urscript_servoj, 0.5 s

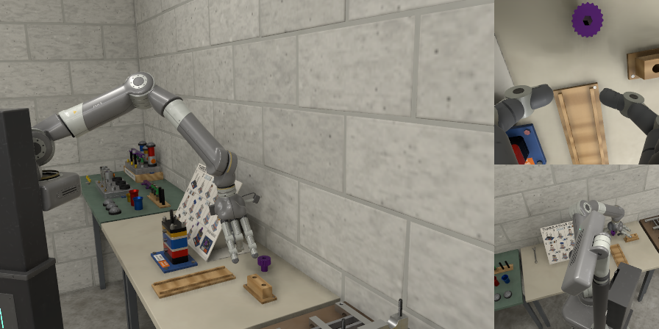R joints 51 61 -44 89 46 55 17, 180 -632 97, 7 -12 -99, -87 -49 0, 54, tips 0 -40 162, 30 125 157, 0 37 164, -30 125 157. Torso joints 868. Base. Camera -1094 -1044 645, 94 27 -21, 27 -96 -3
servoj([0.8837, 1.0688, -0.7756, 1.5576, 0.7943, 0.9650, 0.2903])
rq_move(165)
set_thumb([0.000, -0.040, 0.162])
set_index([0.030, 0.125, 0.157])
set_middle([0.000, 0.037, 0.164])
set_ring([-0.030, 0.125, 0.157])
set_torso([0.868])
set_base([0.000, 0.000, 0.0000])

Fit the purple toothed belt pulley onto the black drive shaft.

servoj([1.0357, 1.2153, -0.6737, 1.2049, 0.7350, 1.0321, 0.1226])
rq_move(164)
set_middle([0.000, 0.038, 0.164])
set_base([0.000, 0.000, -0.0002])
